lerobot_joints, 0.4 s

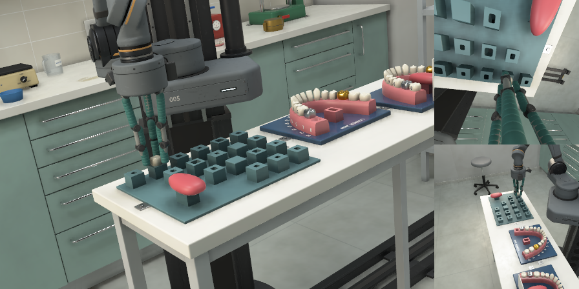R joints 62 -74 12 135 -10 38 -81, 377 -89 19, -1 0 -100, 99 -13 -1, 28. Torso joints 754. Base. Camera 1458 -62 390, -94 9 -32, 14 98 -14
{"j1.pos": 62.3, "j2.pos": -74.0, "j3.pos": 12.5, "j4.pos": 135.1, "j5.pos": -9.9, "j6.pos": 38.1, "j7.pos": -80.6, "grip.pos": 22, "t1.pos": 753.6, "forward.pos": 0.0, "left.pos": 0.0, "turn_left.pos": 0.0}

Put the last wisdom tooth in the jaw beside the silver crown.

{"j1.pos": 62.3, "j2.pos": -74.0, "j3.pos": 12.5, "j4.pos": 135.1, "j5.pos": -9.9, "j6.pos": 38.1, "j7.pos": -80.6, "grip.pos": 14, "t1.pos": 753.6, "forward.pos": 0.0, "left.pos": 0.0, "turn_left.pos": 0.0}
